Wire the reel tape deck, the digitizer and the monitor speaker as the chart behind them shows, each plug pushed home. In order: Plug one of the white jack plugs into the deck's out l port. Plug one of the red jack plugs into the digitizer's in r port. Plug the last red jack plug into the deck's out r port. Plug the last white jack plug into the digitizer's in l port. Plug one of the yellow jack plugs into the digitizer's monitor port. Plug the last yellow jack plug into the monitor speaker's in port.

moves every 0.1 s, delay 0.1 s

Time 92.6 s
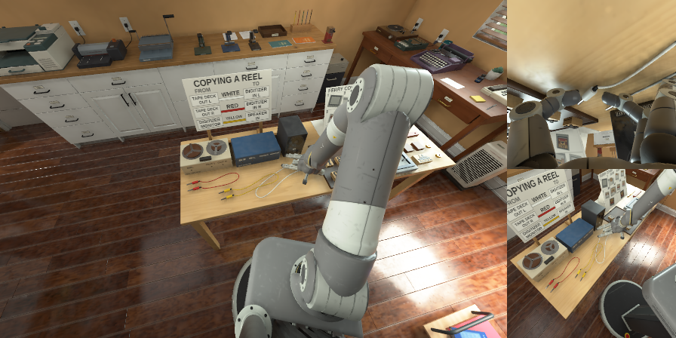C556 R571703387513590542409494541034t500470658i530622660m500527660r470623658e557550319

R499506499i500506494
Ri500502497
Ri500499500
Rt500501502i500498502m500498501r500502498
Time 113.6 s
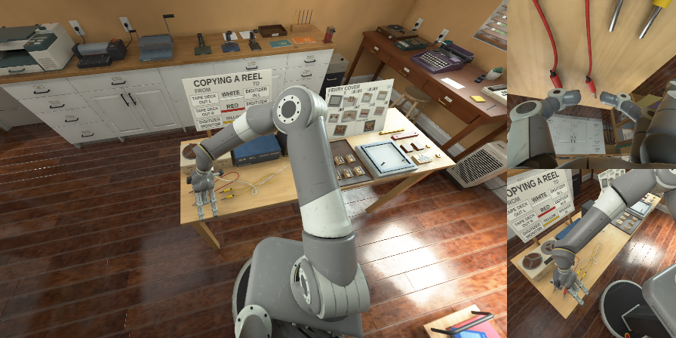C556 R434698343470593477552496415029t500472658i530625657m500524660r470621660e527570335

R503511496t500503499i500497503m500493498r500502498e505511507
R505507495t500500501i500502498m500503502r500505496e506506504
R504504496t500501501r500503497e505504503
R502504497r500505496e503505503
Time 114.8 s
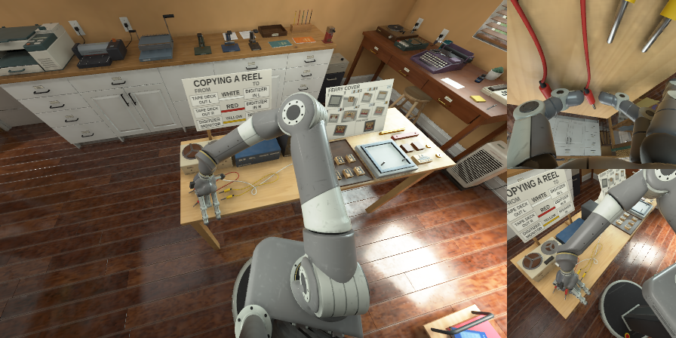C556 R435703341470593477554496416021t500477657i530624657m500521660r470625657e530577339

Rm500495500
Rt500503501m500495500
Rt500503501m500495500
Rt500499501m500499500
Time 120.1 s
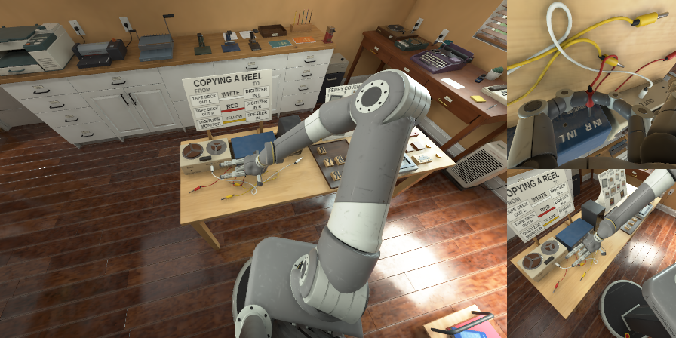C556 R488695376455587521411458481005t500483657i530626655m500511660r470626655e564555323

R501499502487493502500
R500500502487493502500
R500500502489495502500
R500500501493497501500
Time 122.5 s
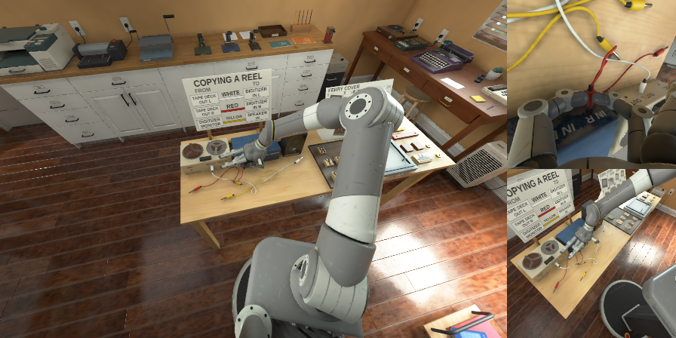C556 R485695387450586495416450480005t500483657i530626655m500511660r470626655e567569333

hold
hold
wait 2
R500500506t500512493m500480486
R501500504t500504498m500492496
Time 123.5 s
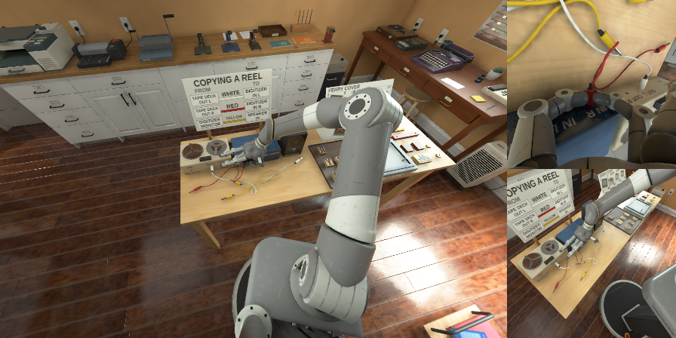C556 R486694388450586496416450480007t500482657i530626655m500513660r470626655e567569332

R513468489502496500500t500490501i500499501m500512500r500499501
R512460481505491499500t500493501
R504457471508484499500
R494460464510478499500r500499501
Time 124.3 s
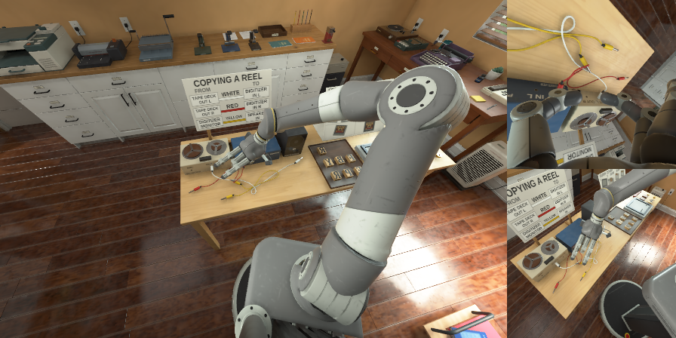C556 R483668368454589494433461437029t500472658i530625656m500525660r470625657e570549314

R456511482511474500500
R455513486510474500500e471511520
R455514490510474500500e468513521
R453516493511474500500
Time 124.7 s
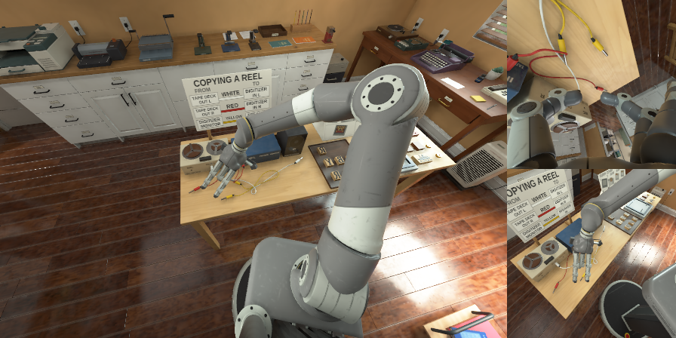C556 R464673359458590491466475409029t500472658i530625656m500525660r470625657e559552321

R451518496511474500500
R449520497510475501500
R452523499508479501500
R458524501506484500500
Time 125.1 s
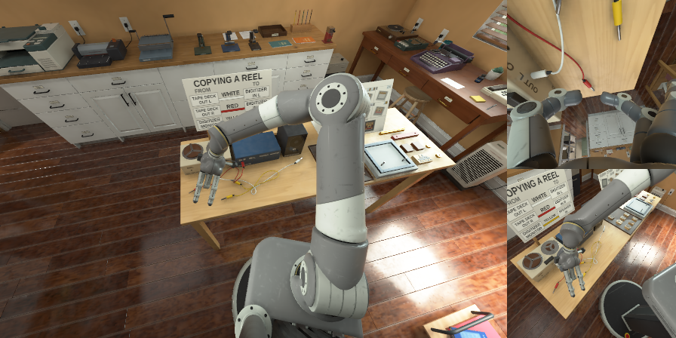C556 R442682357462592489505490401029t500472658i530625656m500525660r470625657e543562332

R472521501504491500500
R485516501502497501500
R495508501
R499503501
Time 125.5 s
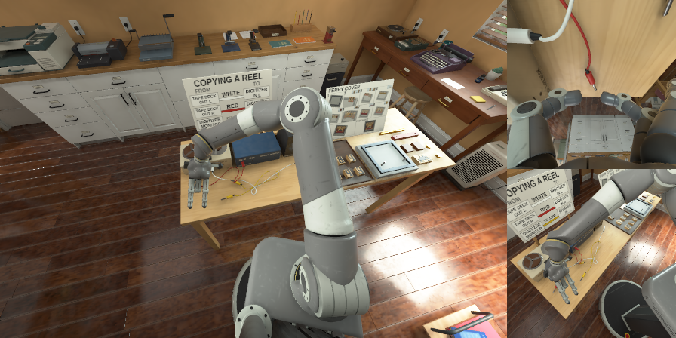C556 R429691358464593488522496403029t500472658i530625656m500525660r470625657e531572337

hold
hold
R501499500
hold
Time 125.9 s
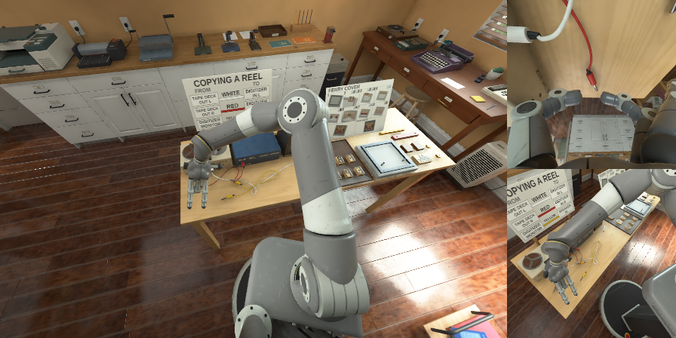C556 R428692358464592488522496402029t500472658i530625656m500525660r470625657e530573337

hold
R501499500
hold
hold
hold
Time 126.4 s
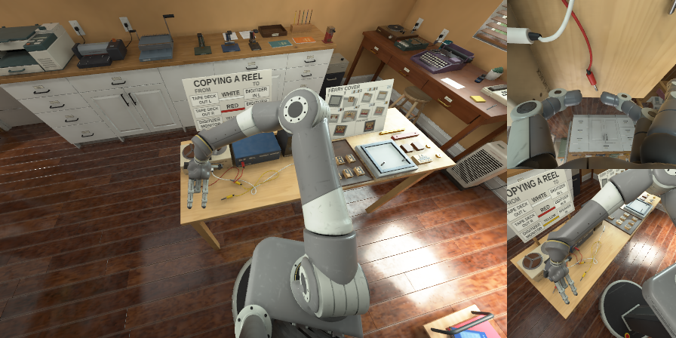C556 R428692358464592488522496402029t500472658i530625656m500525660r470625657e530573337

R500509499500499500500
R500517499
R499519500500499499500
R499517500
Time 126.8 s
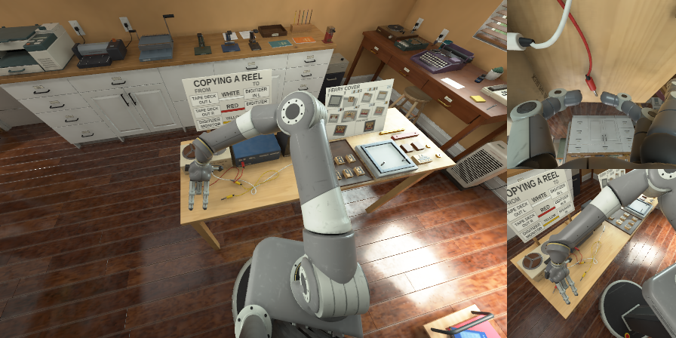C556 R428697358464593488523496403029t500472658i530625656m500525660r470625657e529575338

R500513500
R501510500
R501509499
R500508499
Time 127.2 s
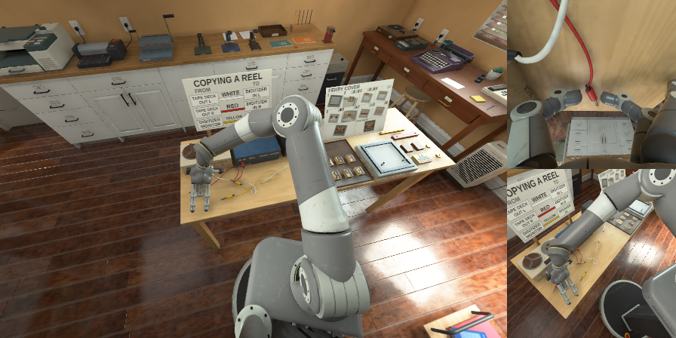C556 R428702358465593488523496403029t500472658i530625656m500525660r470625657e527579340

hold
Ri500499501
hold
Ri500498502
Rt500504501i500499501m500496500
Rm500495500
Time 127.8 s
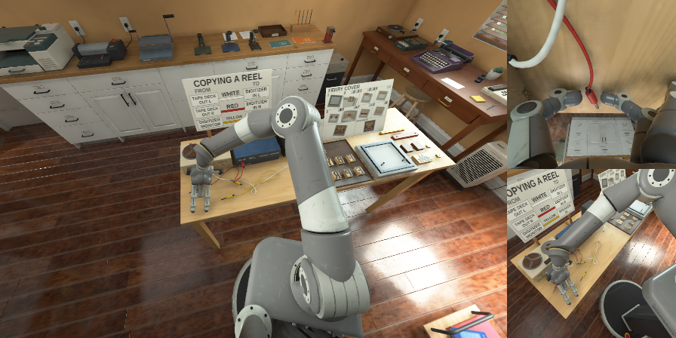C556 R428703358465593488523496403029t500473657i530625656m500525660r470625657e527579340

Rt500504501m500495500
Rt500503501m500495500
Rt500503501m500495500
R500503499m500495500
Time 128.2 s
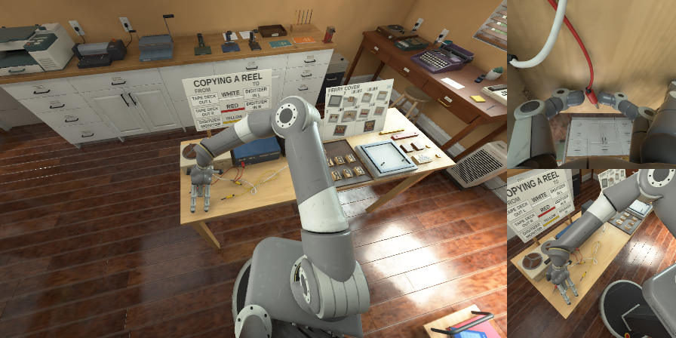C556 R428703358465593488523496403019t500477657i530626656m500519660r470625657e527579340

Rt500503500m500495500
Rt500503500m500495500
Rt500504501m500495500
Rt500499500m500499499
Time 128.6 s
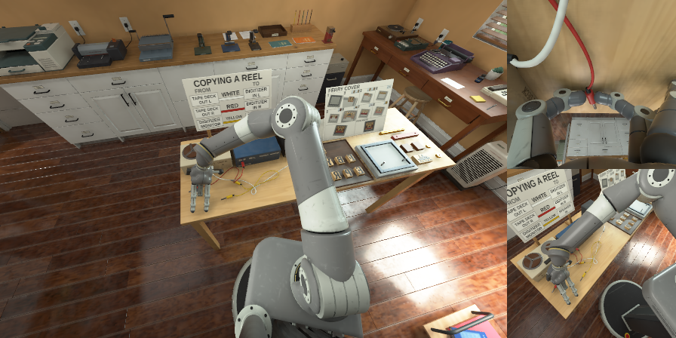C556 R428703358465593488523496403011t500480657i530626656m500514660r470625657e527580340

Rt500505497i500495504m500489493r500498502
Rt500511493i500493506m500480486r500494505
Rt500516491i500493506m500474482r500491508
Ri500493506r500492507
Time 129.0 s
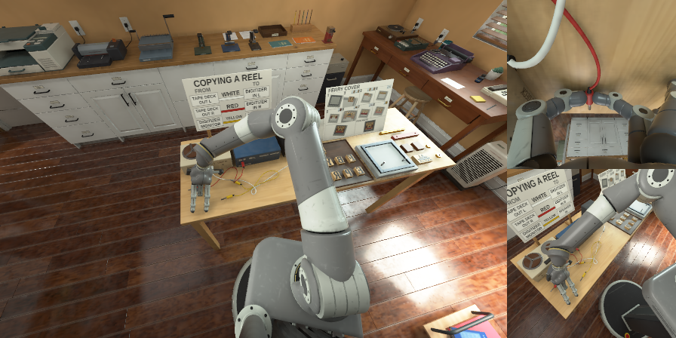C556 R428704358465593487523495403007t500481656i530625657m500511659r470621660e527580340

Rt500517491i500493506m500474483r500492506
Rt500518491i500493506m500473482r500492506
Ri500492506r500494504
Ri500503497r500506495
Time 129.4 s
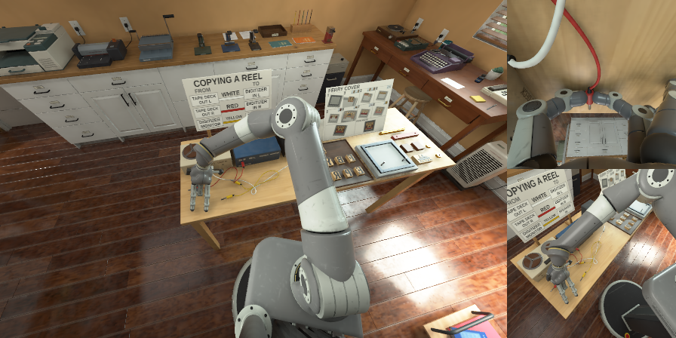C556 R428703358465593487523495403006t500482657i530623658m500511660r470609669e527580341

Rt500517490i500506495r500507495
Ri500508493r500507495
Rr500507495
Ri500499501r500507495
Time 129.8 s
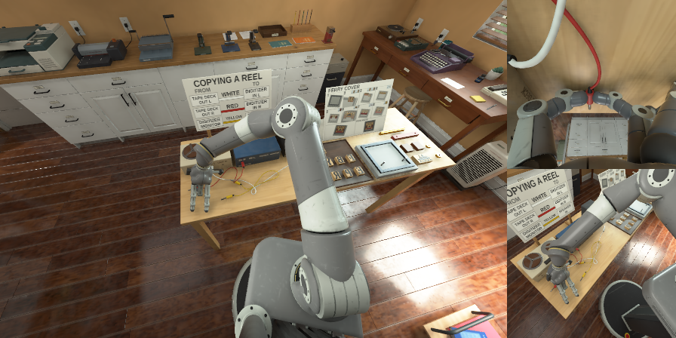C556 R428703358465593488523496403006t500482657i530630652m500511660r470613667e527580341

Rr500508493
hold
hold
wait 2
R502496500499502500500
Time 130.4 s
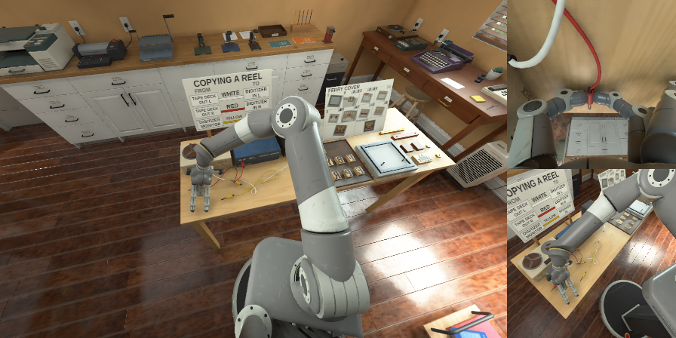C556 R428703358465593488523496403006t500482657i530626656m500511660r470617664e527580340

R505488501499505500500
R509482502499512500500
R512481503498519500500
R515483504496523501500
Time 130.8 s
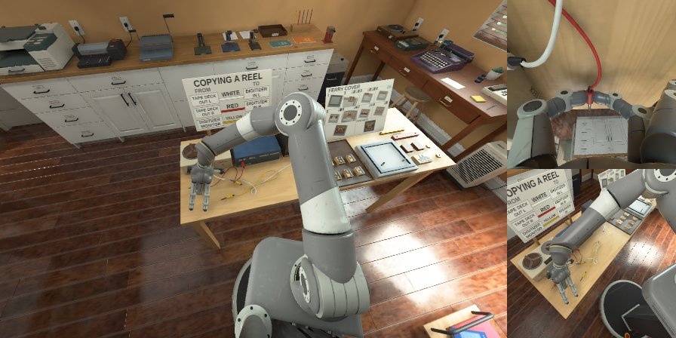C556 R430699358464593490513495401006t500482657i530626656m500511660r470617664e529574338

R517486505495525501500
R518488505496526501500
R518490504496525502500
R518491504495525503500
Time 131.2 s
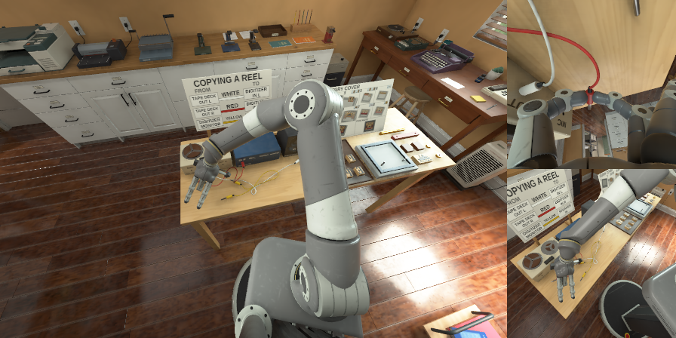C556 R437692360460592499475488404006t500482657i530626656m500511661r470617664e532563331

R519493506495525504500
R519495505495525505500
R518496505494525505500
R519498505494525505500
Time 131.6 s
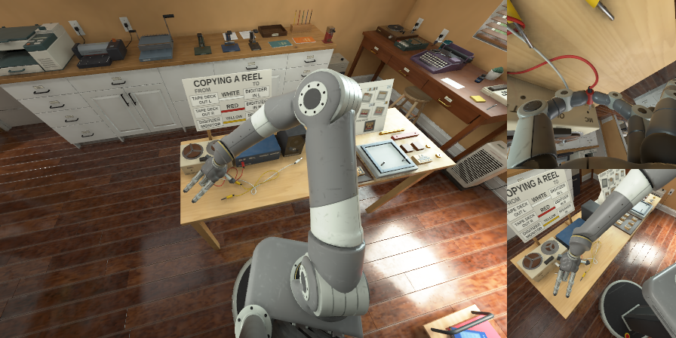C556 R445689363456589509441479422006t500482657i530626656m500511661r470617664e535555325

R520500506494525506500
R521502507494525507500
R521505508494524508500
R519508509494521507500
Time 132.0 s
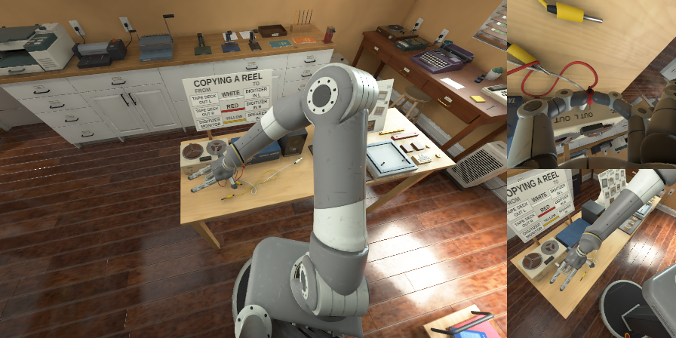C556 R454689366453586519418465454006t500482657i530626656m500511661r470617664e539551322

R516510511495518507500
R510511512497513505500
R506511511498507503500
R502507506
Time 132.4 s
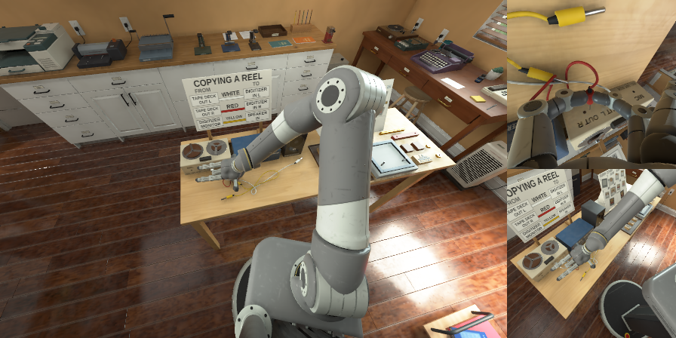C556 R461693370451583526413454481006t500482657i530626656m500511661r470617664e544554325

R501502502500501500500
hold
hold
hold
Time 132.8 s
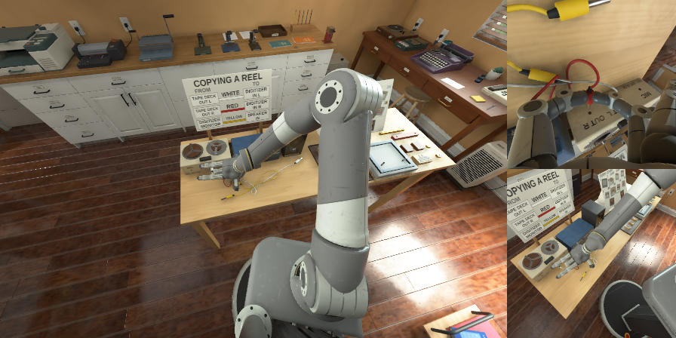C556 R462695372450583526413453484006t500482657i530626656m500511661r470617664e544556326

hold
hold
R499500500
hold
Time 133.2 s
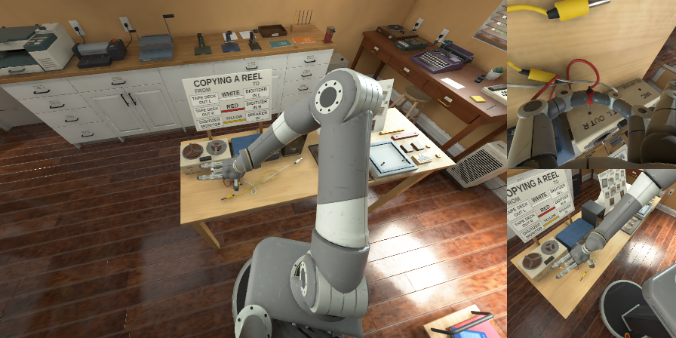C556 R462695372450583526413453483006t500482657i530626656m500511661r470617664e544556326

hold
hold
R499500505499499500500
R498500510498499500500
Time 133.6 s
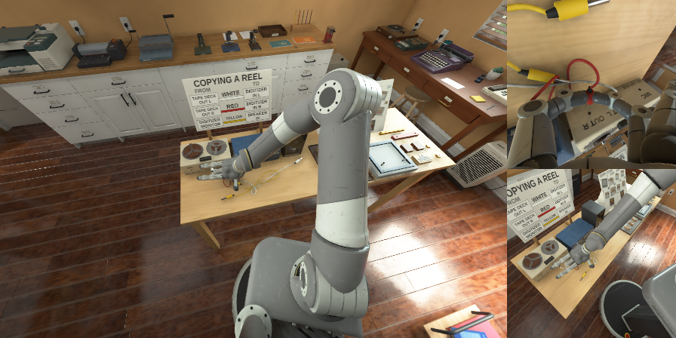C556 R461695372450583526413453483006t500482657i530626656m500511661r470617664e544556326

R499500510
R499499508499500500500
R499499505
R499500506
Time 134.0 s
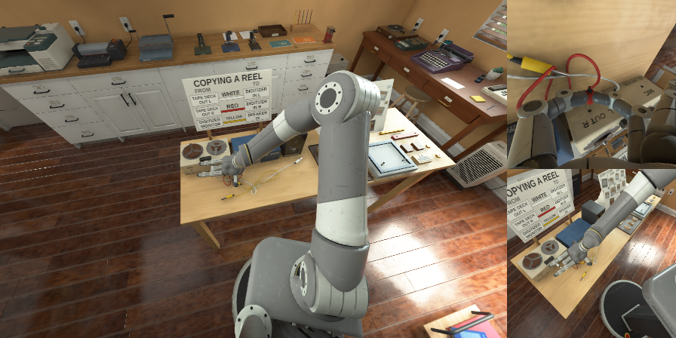C556 R461694376450583524413453484006t500482657i530626656m500511661r470617664e545558328

R499500505
R499500505
R499500507501499500500
R498500509
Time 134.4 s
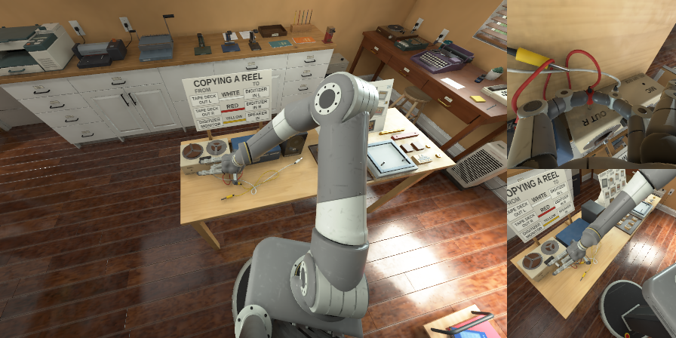C556 R460695379450583524413453484006t500482657i530626656m500511661r470617664e545559329

R498499509501498500500
R498499510
R498499512
R497499512
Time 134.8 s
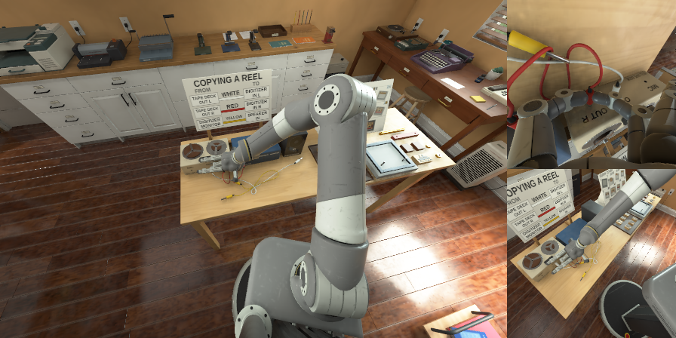C556 R460695382450583523414453481006t500482657i530626656m500511660r470617664e546560330

R497499515501500501500
R497499516
R498499511r500506495
hold
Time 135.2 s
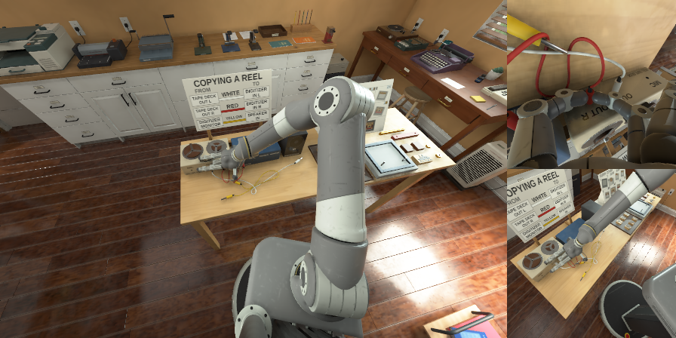C556 R459695385449583523414453481006t500482657i530626656m500511660r470618663e546563332

Rr500506495
Rr500506494
Rt500513492m500479486r500504496
R499499505t500504498i500501499m500492496r500501500
R500499503t500499500i500501500m500501500r500499501
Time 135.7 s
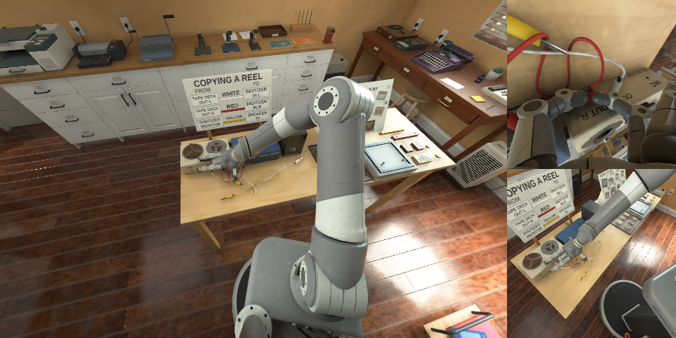C556 R459695385449583523414453481006t500482657i530626656m500511660r470624658e546563332

R501498502t500498500i500501500m500502500
R502497500t500496500m500503500r500499501
R506492496t500495500m500504500
R511484492t500489500i500499501m500514499r500500499
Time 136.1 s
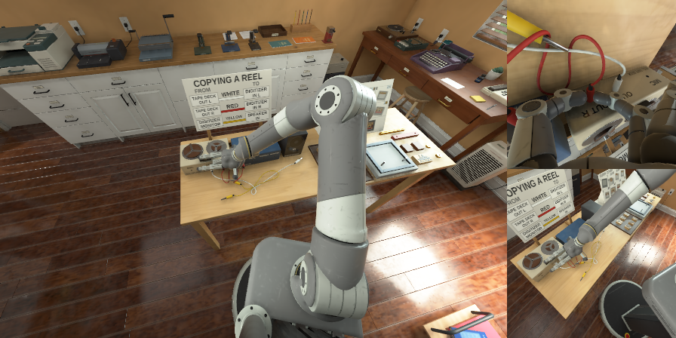C556 R460694385449583524414453481011t500479657i530626656m500513661r470623659e547562331

R521476488500500499500t500483503m500521500r500501499
R531472486501499498500t500482510m500526512r500502498
R543477487501499496500t500480518i500499500m500517514
R553483491501499494500t500487514
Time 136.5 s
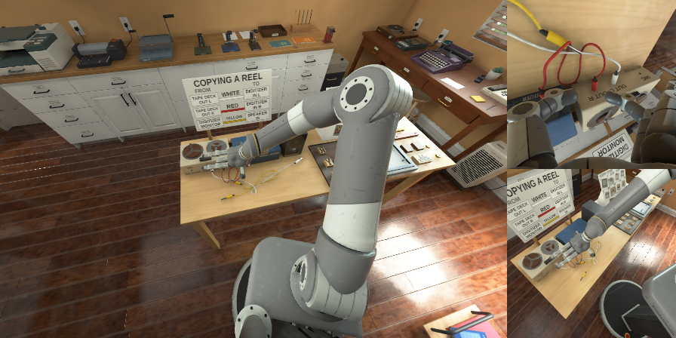C556 R471683380451584525413455480051t500463663i530625656m500537667r470624658e554553323

R557490496502499492500i500500499m500505507e519481472
R558494501502499491500i500505496e514484475
R558497504502498491500t500499501i500505496m500503502e512488480
R559499507502498490500t500500499e509491483
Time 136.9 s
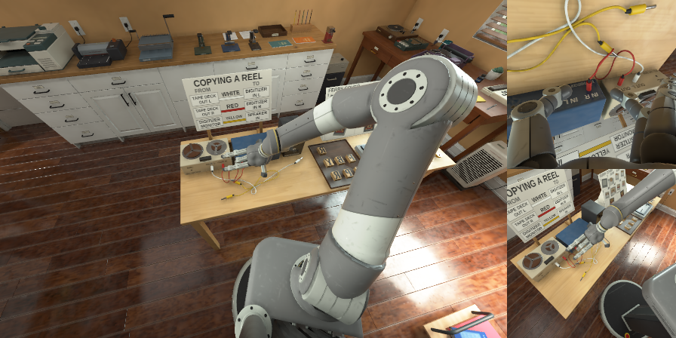C556 R496678379461588527409467477070t500452675i530621660m500545677r470624657e564544310

R558501511502499489500
R557502514502499489500t500501499
R556503517503499490500
R556505519503499490500
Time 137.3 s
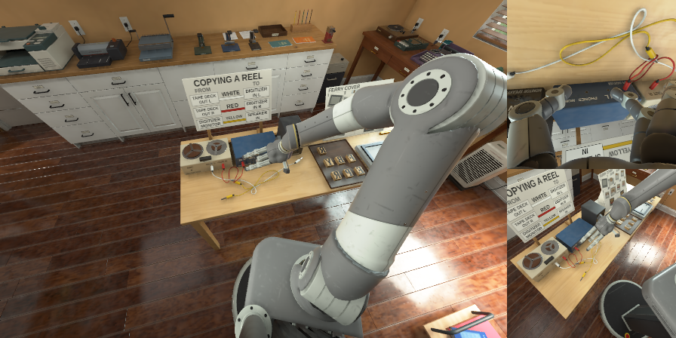C556 R522679383474592530405482473070t500452675i530625657m500545677r470624657e568541304

R555506522502499490500
R553507524502499490500
R552509525502499491500
R549512526502499492500
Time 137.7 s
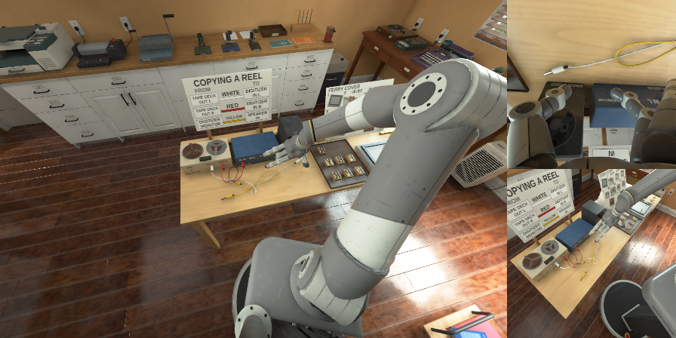C556 R547682393486594533404496471070t500452675i530625657m500546677r470624657e571543305

R543519524501500494500
R534525521501500496500
R520525513
R506522504
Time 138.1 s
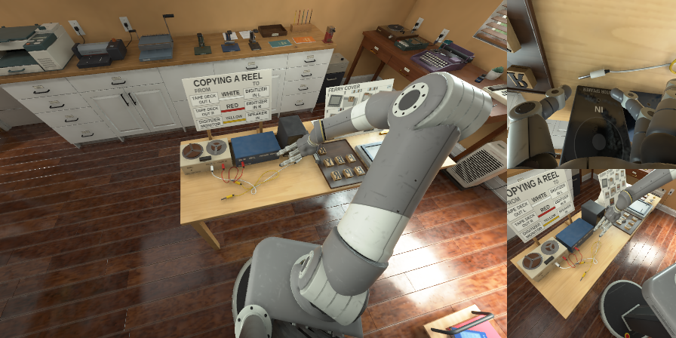C556 R565691403493594533405503470070t500452675i530625657m500546677r470624657e577552313

R499517500
R499512499
R502508496
R502506492
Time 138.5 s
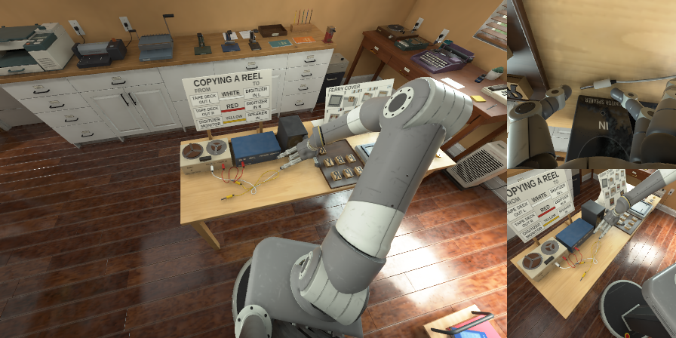C556 R566698403493594534405504470070t500452675i530625657m500546677r470624657e578556317

R503503487
R506503482
R507503480
R507502480m500502501
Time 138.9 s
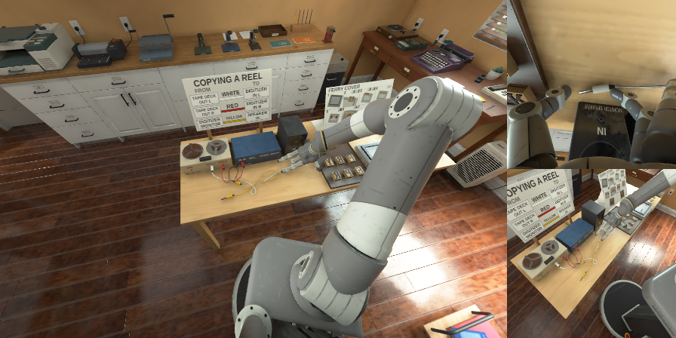C556 R567698397493594534405504470069t500452675i530625657m500544676r470624657e579555315

R507502480
R507502480
R507503480m500502501
R507502480
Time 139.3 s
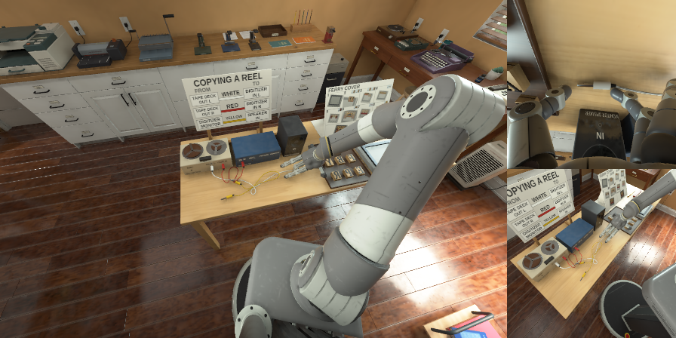C556 R570698389493594535405504470070t500452675i530625657m500545676r470624657e580552311

R507502480
R506500482m500502501
R501491490499503500500
R495483499500508501500
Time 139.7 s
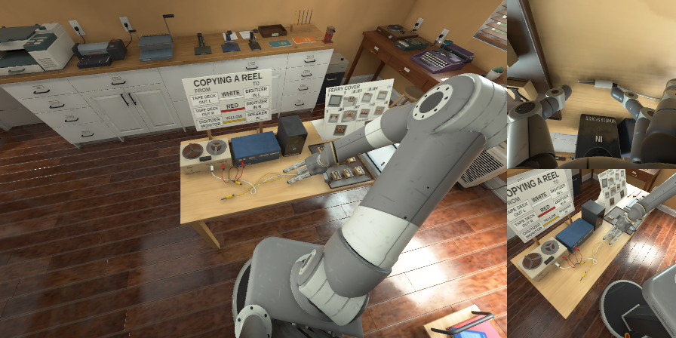C556 R573698381493594534404503471071t500452675i530625657m500547677r470624657e582549307

R488485502501514503500m500499500
R485491503501519505500
R487496503501517505500
R491498502501511503500
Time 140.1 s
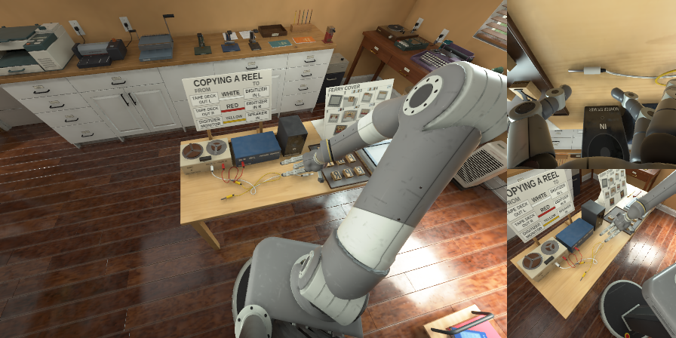C556 R568692382496593537400498494071t500452675i530625657m500547677r470624657e574544305

R496498501500505501500
hold
R501500500500500500500
hold
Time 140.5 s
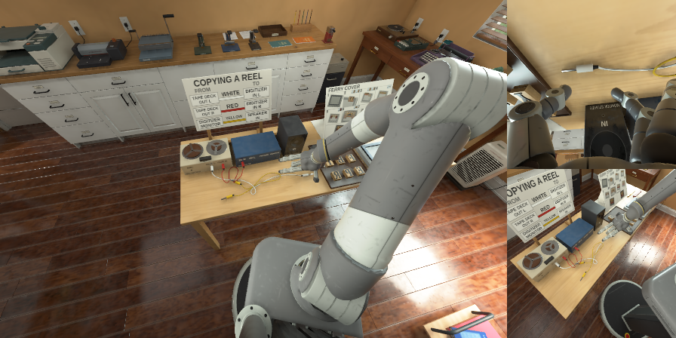C556 R566692382497593537400496501071t500452675i530625657m500546677r470624657e569543306

R500499500t500504495m500495494
R500493499t500509489m500488483
R501486498500501500500t500512484m500488484
R502485495499506501500t500511487m500490489
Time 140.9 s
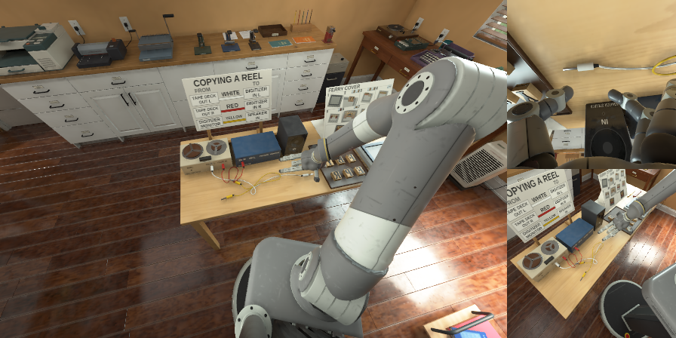C556 R566690382497593538400496501055t500458668i530625657m500537667r470624657e569542305

R503489491498512501500t500507492m500490497
R502496491497518501500t500504497m500494499
R501499494496522500500t500502500m500495500
R502501496497524500500t500504502m500496500e464498508
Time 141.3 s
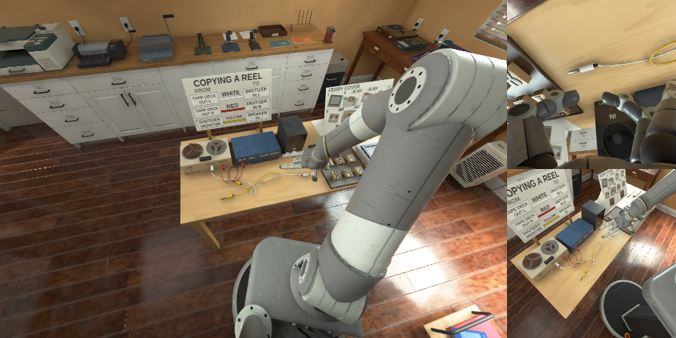C556 R567686379503594534403495523035t500468656i530625657m500527660r470624657e563538302

R501502497498525499500t500505501m500497500e467500508
R501503496498525499500t500504500m500499499
R500504498499525499500t500506498i500497502m500495497r500496503
R500506499500525498500t500499500i500499500m500499500r500501500
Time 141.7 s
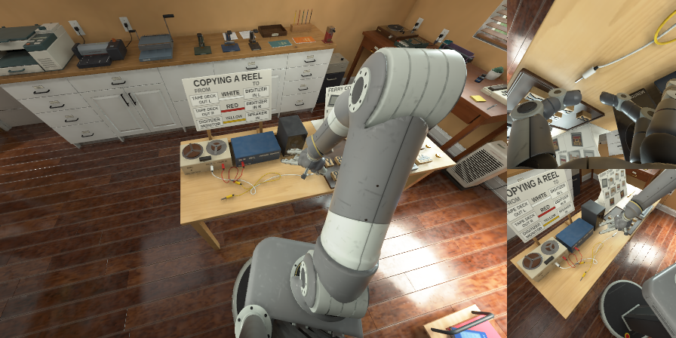C556 R568687377515595528419496559028t500472658i530625657m500524660r470624657e548538305

R500506499501525497500t500501499i500498502m500495499r500498501
R499506500502523497500t500500501i500502498m500502502r500503498
R499506500502520497500
R500506500502515497500
